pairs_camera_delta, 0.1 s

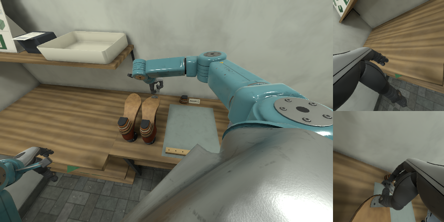R -54 -118 680, 4 66 75, 58 -63 52, 9, tips 17 29 106, 18 62 108, 7 43 69. L -426 199 410, 0 65 76, 67 56 -48, 96, tips 15 12 123, 21 -106 124, 4 -106 125. Base. Head -42 49. Camera 627, 0 -65 -76

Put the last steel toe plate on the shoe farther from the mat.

R: position x=-53 y=+2 z=+0 rotation rx=+0.0 ry=-9.4 rz=-11.7 grip=-2 thumb thumb_x=+0 thumb_y=+1 thumb_z=-1 index index_x=+0 index_y=-3 index_z=-1 middle middle_x=+0 middle_y=+0 middle_z=+1 | L: position x=+0 y=+0 z=+0 | base forward=+0 left=+0 turn_left=+0.0 | head pan=+0.1 tilt=+0.0
